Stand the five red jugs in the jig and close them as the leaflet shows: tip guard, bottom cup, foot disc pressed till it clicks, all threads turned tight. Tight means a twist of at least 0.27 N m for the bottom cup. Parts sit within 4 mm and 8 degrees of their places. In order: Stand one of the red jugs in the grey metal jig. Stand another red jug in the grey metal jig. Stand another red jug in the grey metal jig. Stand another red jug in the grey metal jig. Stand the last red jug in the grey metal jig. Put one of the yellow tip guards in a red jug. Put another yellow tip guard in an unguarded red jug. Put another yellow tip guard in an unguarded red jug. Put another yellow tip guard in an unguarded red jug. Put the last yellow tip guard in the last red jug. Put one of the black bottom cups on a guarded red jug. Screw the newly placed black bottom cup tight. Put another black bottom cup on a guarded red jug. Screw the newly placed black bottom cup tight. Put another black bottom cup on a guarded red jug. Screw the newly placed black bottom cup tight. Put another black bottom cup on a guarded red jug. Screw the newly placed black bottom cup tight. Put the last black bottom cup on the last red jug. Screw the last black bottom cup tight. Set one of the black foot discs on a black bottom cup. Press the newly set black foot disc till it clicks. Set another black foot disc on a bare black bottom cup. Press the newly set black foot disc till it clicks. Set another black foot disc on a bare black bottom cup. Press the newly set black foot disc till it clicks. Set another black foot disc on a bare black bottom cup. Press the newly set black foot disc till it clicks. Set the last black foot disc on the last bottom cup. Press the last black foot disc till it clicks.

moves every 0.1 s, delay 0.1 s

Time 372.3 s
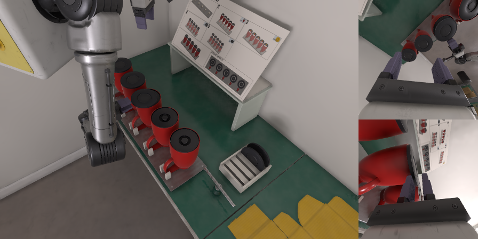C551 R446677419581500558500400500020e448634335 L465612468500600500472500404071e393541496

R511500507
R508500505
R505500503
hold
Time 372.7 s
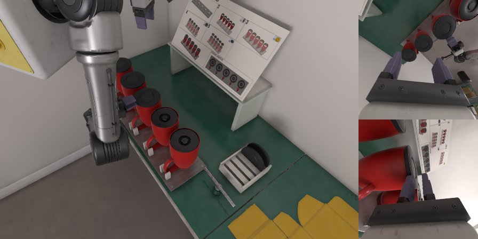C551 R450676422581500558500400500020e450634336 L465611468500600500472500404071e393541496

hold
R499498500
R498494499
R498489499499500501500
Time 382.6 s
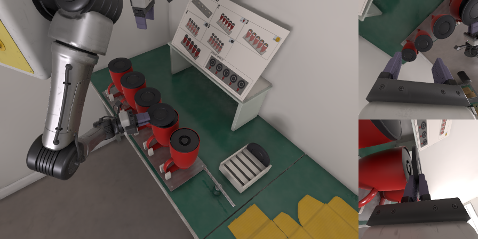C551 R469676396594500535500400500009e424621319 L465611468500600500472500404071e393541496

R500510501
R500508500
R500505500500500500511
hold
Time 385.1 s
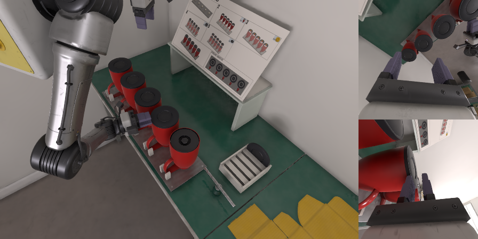C551 R470676396594500535500400500020e425621320 L465611468500600500472500404071e393541496

R498490499500500501500
R500487500499500503500
R509491503497500508500
R520496507495500513500e492492495
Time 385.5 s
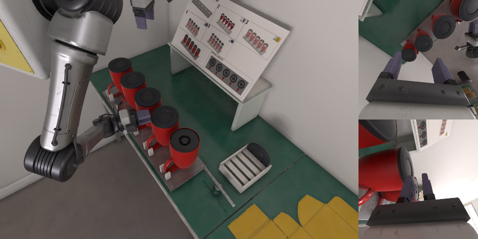C551 R471672396594506535506400502020e423618316 L465612468500600500472500404071e393541496

R528500511493500518500
R529503511492500520500
R527504510493500518500
R523504509495499515500
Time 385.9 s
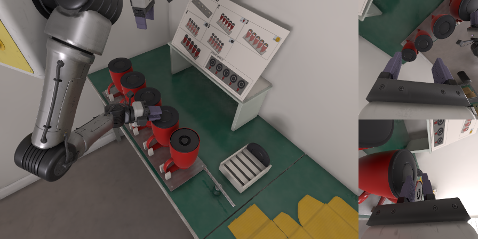C551 R483673401588534532531406512020e419617318 L465612468500600500472500404071e393541496

R513506505497499510500
R504508501499500504500
R499510499
R499509500
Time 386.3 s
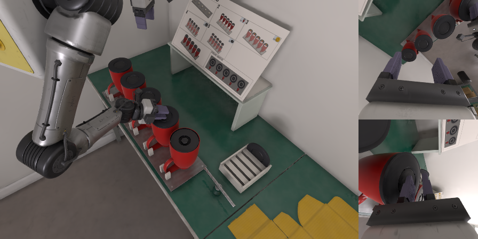C551 R486675402585542532539409515019e418618320 L465612468500600500472500404071e393541496

R499509500
R499510500
hold
hold
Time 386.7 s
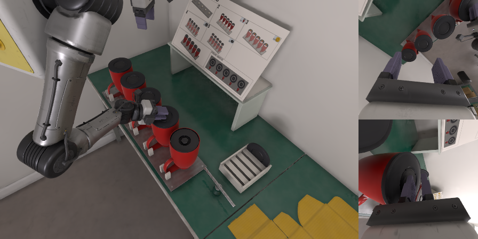C551 R486676402585541532538409514016e419619320 L465612467500600500472500404071e393541496

R500506500
R500501500
R502493500
R506484500499500502505e504497493
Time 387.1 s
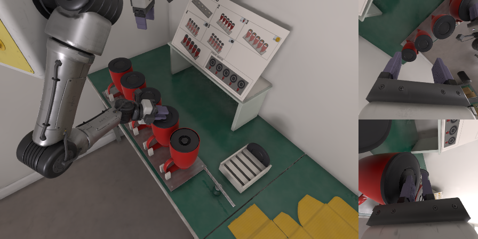C551 R486675402585542532539409515020e418619320 L465612468500600500472500404071e393542496

R519481497496501504500e512500492
R533485492492501507500e523504492
R547493489489500511500e542510491
R556501487487500513500e560513491
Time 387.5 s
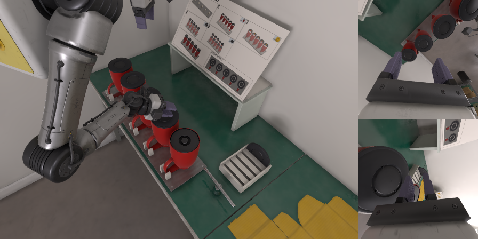C551 R496669400582551527546414521024e423619318 L465611468500600500472500404071e393541496

R560507487486500514500e571512493
R559512486486500515500
R558515486487500516500
R558517486487500516500
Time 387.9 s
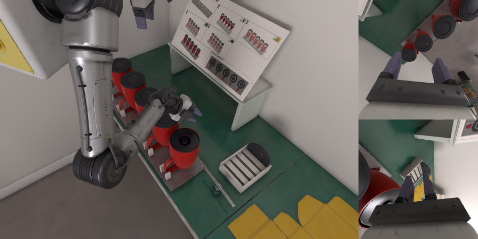C551 R524673394567573514564434539024e459623315 L465611468500600500472500404071e393541496

R558518486487499516500
R558519486487499516500
R557518486488499516500
R556519487489499516500
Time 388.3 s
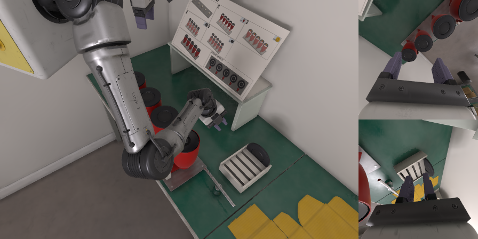C551 R546680389551586501575455550024e481621318 L465611468500600500472500404071e393541496

R556518487489499516500e552489528
R557518487489498517500e549490535
R554517488490498517500e544490541
R549516488491498515500
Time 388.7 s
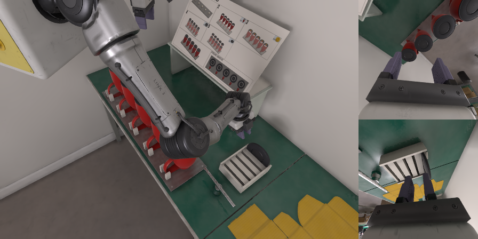C551 R571688383529595487581483557024e503617330 L465612468500600500472500404071e393541496

R536511490494499511500
R522507493496499507500
R509504497
hold
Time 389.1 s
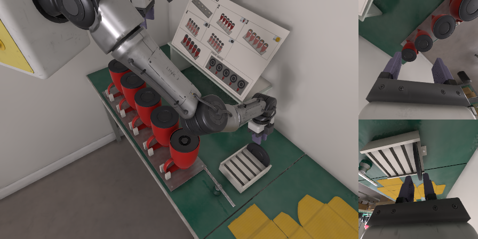C551 R584692380515597479581500559024e516613346 L465611468500600500472500404071e393541496

hold
hold
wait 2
R500505499
R501510497
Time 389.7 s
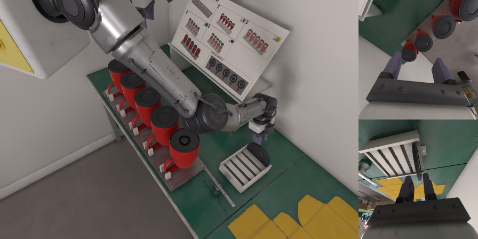C551 R585692380515597479581500559024e517613347 L465611468500600500472500404071e393541496

R502515496
R502518496
R502518497
R502516497
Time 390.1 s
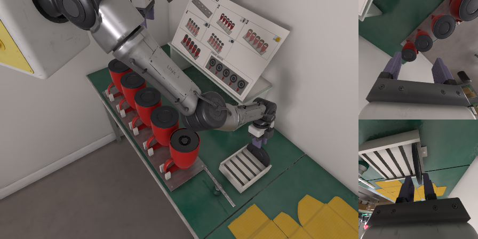C551 R585698378515597479581500559024e517614351 L465611468500600500472500404071e393541496

R502511497
R501506498500500500476
R500503499
hold
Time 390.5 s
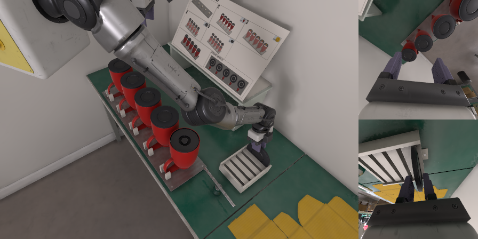C551 R586703377515597479581500559024e517615356 L465611468500600500472500404071e393541496

hold
hold
hold
hold
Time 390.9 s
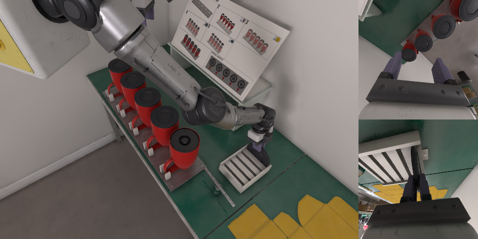C551 R586703377515597479581500559009e517615356 L465611468500600500472500404071e393541496

hold
R500499500
R500495500
R500488500
R500477499
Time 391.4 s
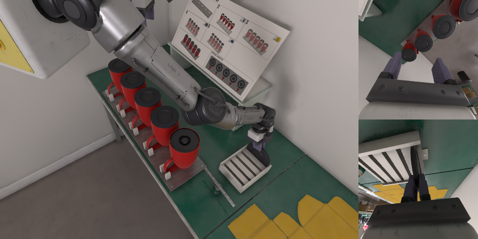C551 R586703377515597479581500559009e517615355 L465611468500600500472500404071e393541496

R499468499501501500500
R491465496507507500500
R481465493515514500500
R468466488524523501500e465501441
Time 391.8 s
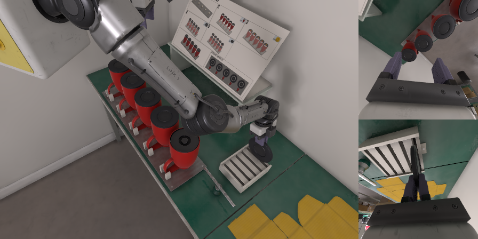C551 R584689377515598485585495553009e514611337 L465611468500600500472500404071e393541496

R459467485532531503500e446509442
R454466482535535507500e435513451
R453465482535535512500
R453466483535533516500
